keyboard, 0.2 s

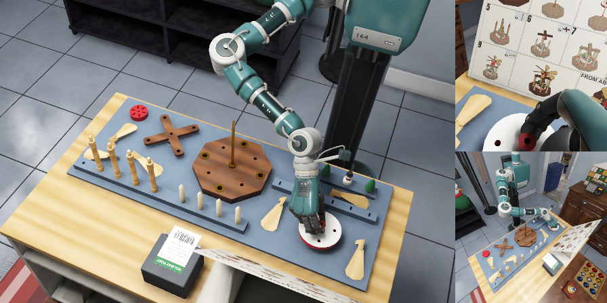R 251 1076 637, 39 90 -18, -39 -1 -92, 17, tips 15 31 124, 23 63 125, 7 63 125, -10 40 62, -20 39 55. Base. Camera 1948, 1 78 63, 100 -1 0

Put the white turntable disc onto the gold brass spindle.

> a21 r29 w20 x15 thumb 1 4 -2 index 0 -1 -1 middle -1 -1 -1 ring 0 0 -3 little -1 0 -1
